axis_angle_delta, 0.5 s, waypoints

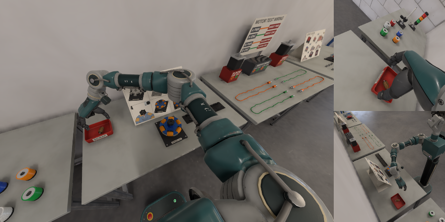R 556 136 192, 1 -1 -100, -18 98 -1, 83, tips 15 -2 124, 24 96 126, 6 96 126, -10 40 66, -22 39 59. Base. Head -26 49. Camera 125 -35 643, 59 -28 -76, -43 -90 0

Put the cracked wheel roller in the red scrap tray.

done
